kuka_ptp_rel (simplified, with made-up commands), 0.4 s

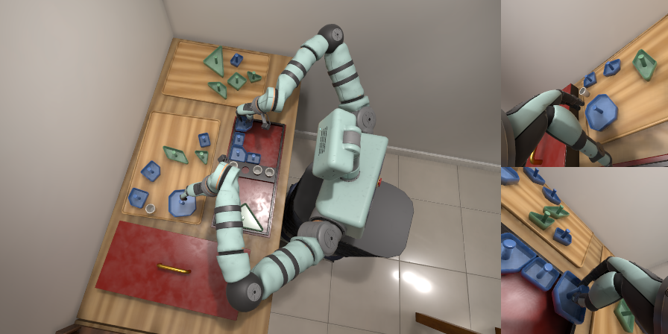R joints 142 67 -99 121 102 -80 106, 549 -91 70, 2 0 -100, 99 11 2, 3, tips 13 28 104, 14 48 105, 6 37 54. L joints 144 82 -97 116 121 -114 131, 559 251 127, 0 0 -100, -83 -57 0, 81, tips 13 10 103, 18 -89 104, 3 -90 105. Torso joints 74. Base. Camera 352 363 978, 10 -30 -95, -92 -40 3

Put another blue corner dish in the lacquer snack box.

R: PTP_REL {A1 -2.05, A2 -0.35, A3 -0.78, A4 1.66, A5 -4.17, A6 0.70, A7 3.17}
R: GRIP(0.0)
